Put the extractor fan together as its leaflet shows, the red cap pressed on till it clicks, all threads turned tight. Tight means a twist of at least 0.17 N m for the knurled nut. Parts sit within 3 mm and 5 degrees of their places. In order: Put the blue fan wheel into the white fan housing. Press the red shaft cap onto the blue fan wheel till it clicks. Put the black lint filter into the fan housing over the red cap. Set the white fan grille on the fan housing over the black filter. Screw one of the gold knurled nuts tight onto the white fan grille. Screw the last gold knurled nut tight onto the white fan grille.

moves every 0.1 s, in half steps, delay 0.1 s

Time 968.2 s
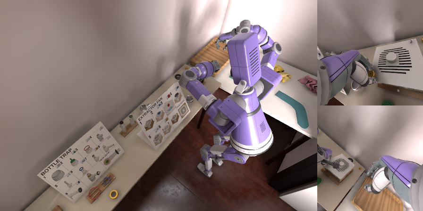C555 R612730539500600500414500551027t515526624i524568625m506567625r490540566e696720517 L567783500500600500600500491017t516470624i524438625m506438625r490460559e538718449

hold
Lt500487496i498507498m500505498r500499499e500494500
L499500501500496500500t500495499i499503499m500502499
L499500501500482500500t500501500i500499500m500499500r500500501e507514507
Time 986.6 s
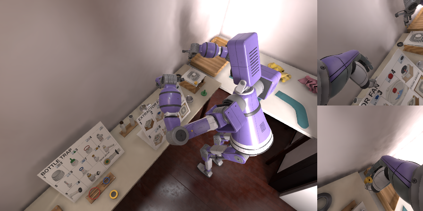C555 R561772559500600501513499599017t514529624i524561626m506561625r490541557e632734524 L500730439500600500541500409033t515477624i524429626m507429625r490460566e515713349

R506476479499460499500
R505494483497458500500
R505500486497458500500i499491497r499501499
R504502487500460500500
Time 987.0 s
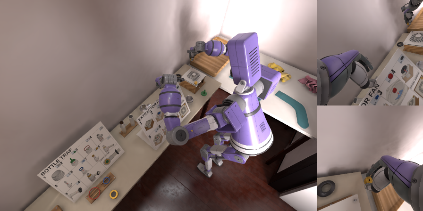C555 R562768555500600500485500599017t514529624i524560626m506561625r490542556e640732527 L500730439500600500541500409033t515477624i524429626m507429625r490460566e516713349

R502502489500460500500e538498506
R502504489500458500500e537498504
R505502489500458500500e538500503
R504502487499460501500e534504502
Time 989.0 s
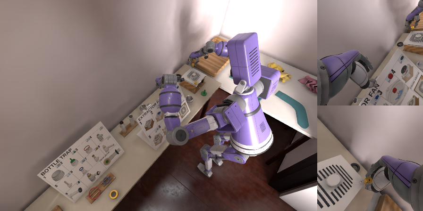C555 R565776546500600500408500540017t514529624i525560626m506561625r489543556e661737527 L500730439500600500541500409033t515477624i524429626m507429625r490460566e515713349

Re502466504
Re504456504
Re503452503
R500500500e501452501
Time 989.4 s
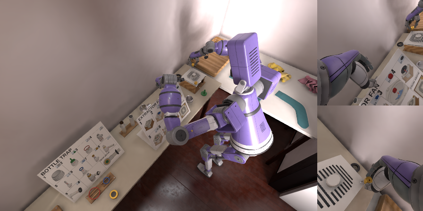C555 R565776546500600500408500540017t515529625i523560625m506561625r489543556e662731528 L500730439500600500541500409033t515477624i524429626m507429625r490460566e515713349

Re497452500
Re499452499
Re497450497
Re493448496
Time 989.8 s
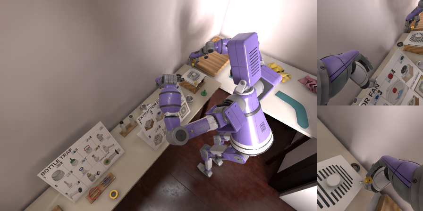C555 R565776546500600500408500540017t515528625i523560625m506561625r489543556e662721528 L500730439500600500541500409033t515477624i524429626m507429625r490460566e516713349

Re491450495
Re490458496
hold
hold
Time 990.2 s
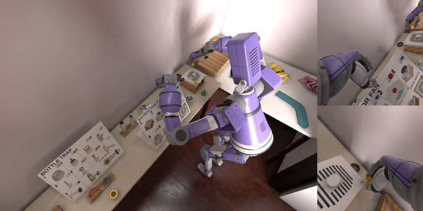C555 R565776546500600500408500540017t515528625i523560625m506561625r489543556e660711527 L500730439500600500541500409033t515477624i524429626m507429625r490460566e516713349

Rt501512497i499491497
hold
hold
R494506492
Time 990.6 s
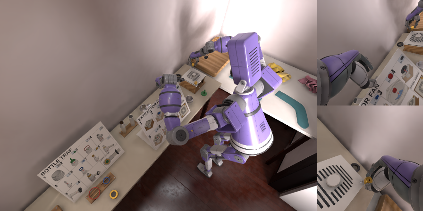C555 R565776546500600500408500540017t514529625i524560625m506561625r489543556e660711527 L500730439500600500541500409033t515477624i524429626m507429625r490460566e516713349

R492514485499500501500
R492518485
R497516492
R497514497
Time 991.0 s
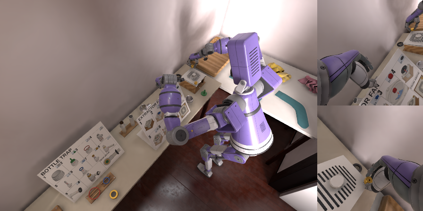C555 R564779543499600500408500540017t514529624i524560625m506561625r489543556e659712527 L500730439500600500541500409033t515477624i524429626m507429625r490460566e516713349

R499514499
R500514500
R500514500
hold
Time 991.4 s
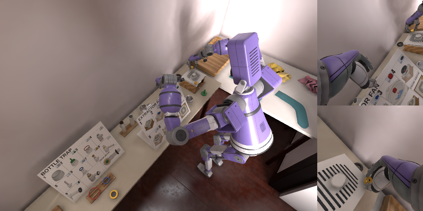C555 R564782543500600500408500539017t514529625i524560625m506561625r489543556e658713527 L500730439500600500541500409033t515477624i524429626m507429625r490460566e516713349

R500502500
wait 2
Rt502514496i498490497m500496498
R500502500500504500500t502515496e496490499
R500502500499522499500
R500502500499544499500
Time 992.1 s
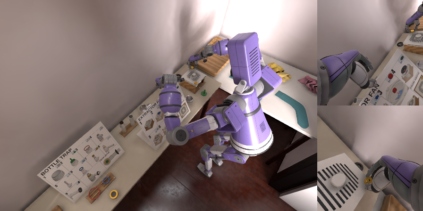C555 R564782543499600500409500540017t514528624i524560625m506561625r489543556e658713527 L500730439500600500541500409033t515477624i524429626m507429625r490460566e516713349

R501502501500570500500t503515496
R501502501501586499500
R501502501501598499500e433492495
R501502501500608500500
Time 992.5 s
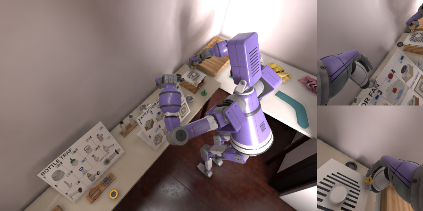C555 R564782543500600499434500575017t513529624i524560626m506561625r489543556e653712527 L500730439500600500541500409033t515477624i524429626m507429625r490460566e516713349

R503502503500608500500e412496486
R503502503500610500500
R503502500501610499500e403510475
R503502500500608497500
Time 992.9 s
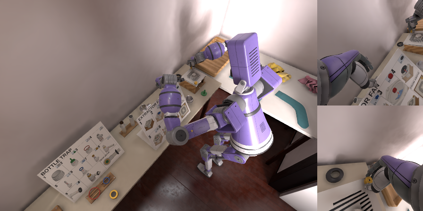C555 R564782543499600500504500600017t514528624i524559626m506561624r489543556e636711525 L500730439500600500541500409033t515477624i524429626m507429625r490460566e515713349

R503502500499598499500
R503502500500588500500e434524474
R503500500501570499500
R501500499501550499500
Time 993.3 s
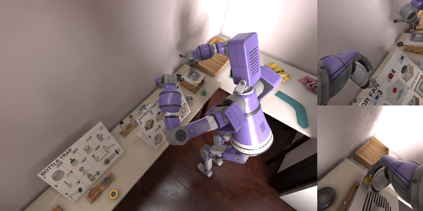C555 R564782543499600500568501573017t514528624i524559626m506561624r489543556e620716519 L500730439500600500541500409033t515477624i524429626m507429625r490460566e515713349

R501502499500526500500
hold
Rt504515496i498490496
hold
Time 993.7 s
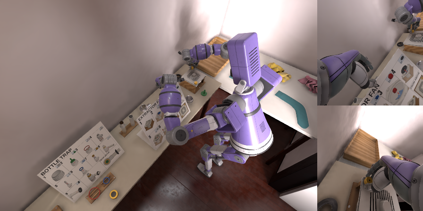C555 R564782543500600501583500555017t514528624i524559626m506561624r489543556e615718517 L500730439500600500541500409033t515477624i524429626m507429625r490460566e515713349

Rt503511497i498492497m500497499
Rt500504499i499497499m500499500
R501502501500494500500t499500500i500501500m500501500
R501502501500476500500t499499500i500501500m500502500
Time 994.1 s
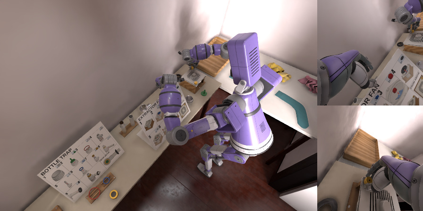C555 R564783543500600501583500555018t514527625i524560625m506561624r489543556e615718517 L500730439500600500541500409033t515477624i524429626m507429625r490460566e515713349

R501500501500452500500t500499500i500502500m500503500
R501500501500428500500t500498500i500502500m500503500e550472522
R500500503500408500500t500496500i500506500m500504500r500499502
R499500501499398499500t500497499i500507500m500504500r500499505
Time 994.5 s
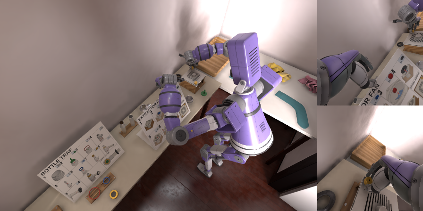C555 R565783543500600501563500578023t514525625i524562625m506564625r489543556e621715520 L500730439500600500541500409033t515477624i524429626m507429625r490460566e515713349

R499498501497394500500t501499500i500505500m500503501r501499505e586478526
R499498501499392501500t501502500m500502501r501499506
R499498499500390503500t501503500r500499505
R499502499499390501500r500499504e595506515
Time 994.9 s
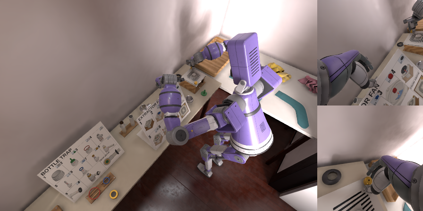C555 R564783544500600500493500600030t515523625i524568625m506568625r490541561e638711525 L500730439500600500541500409033t515477624i524429626m507429625r490460566e516713349

R499500501499392501500
R499498501499402501500r500500501e562502504
R500500500499410501500r500500501e542492501
R497498500500420503500
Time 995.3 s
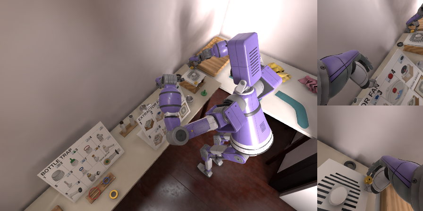C555 R564783543501600499426501567028t515525624i524568625m506568625r490540565e654712527 L500730439500600500541500409033t515477624i524429626m507429625r490460566e516713349

R497498503500426503500
R497498503499428501500e511538505
R497498503499428501500e500566508
R499500501500418500500e492586506
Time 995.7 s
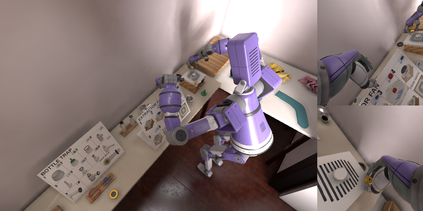C555 R564783543501600500402501520028t515525624i524568625m506568625r490540566e658714528 L500730439500600500541500409033t515477624i524429626m507429625r490460566e515713349

R500502500500412500500
R501502499500410500500
R500500497499414501500
R500500497500426500500
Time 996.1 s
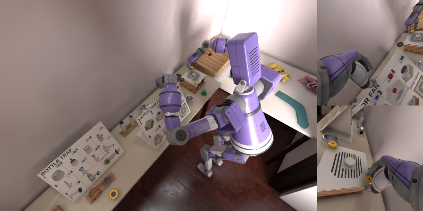C555 R564783543501600500408500461028t515525624i524568625m506568625r490540566e652728528 L500730439500600500541500409033t515477624i524429626m507429625r490460566e515713349

R499500499500444500500
R500498500501468501500
hold
R501500501501498499500
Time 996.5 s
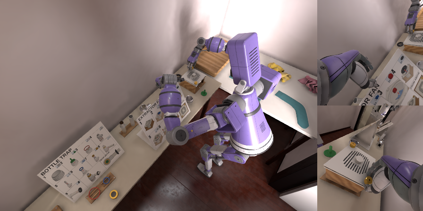C555 R564783543500600499431499427028t515525624i524568625m506568625r490540566e641731527 L500730439500600500541500409033t515477624i524429626m507429625r490460566e515713349

hold
hold
Rt500501500i500498500m500498500
Rt500505500i500495500m500495500
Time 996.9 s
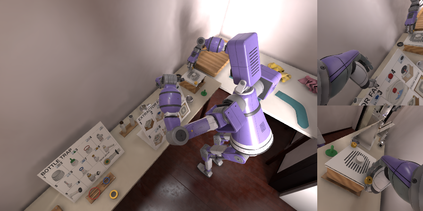C555 R564783543500600499432500427028t515525624i524568625m506568625r490540566e640731527 L500730439500600500541500409033t515477624i524429626m507429625r490460566e515713349

Ri500495500m500495500
Rt500505500i500494500m500495500
Rt500499500i500494500m500499500
Rt500501499i499499499m500498499
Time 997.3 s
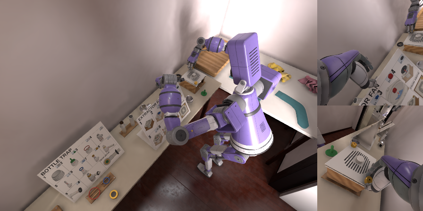C555 R564782543500600500432500427020t515528625i524563626m506563626r490540566e640731527 L500730439500600500541500409033t515477624i524429626m507429625r490460566e515713349

Rt500508498i499497499m500496498r500500499
Rt501513497i499496498m500495498r500500497
Rt501511497
R500500500500516500500m500495498r500500497
R499500501500540500500i499495499r500500497
